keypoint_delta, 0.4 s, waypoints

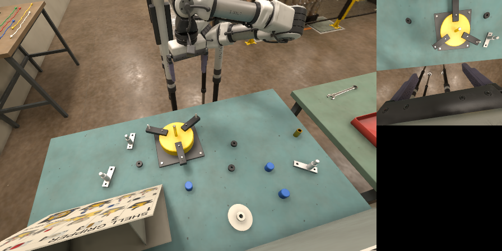R -18 388 521, 0 100 0, -93 -1 -37, 108. Base. Camera 679, -4 81 59, 100 5 0

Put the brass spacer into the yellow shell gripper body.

R638542471443499482562501517 B500500500
